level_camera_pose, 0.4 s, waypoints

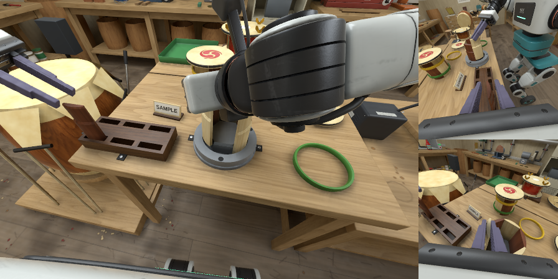R -8 208 315, -27 57 78, 95 1 32, 13. L -351 220 327, 80 58 -16, -20 0 -98, 38. Base. Head 6 49. Camera 403, 0 76 65, 100 0 0
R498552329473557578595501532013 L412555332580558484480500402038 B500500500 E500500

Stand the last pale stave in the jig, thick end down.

R499557329473557578595501532000 L414559331581557484480501402028
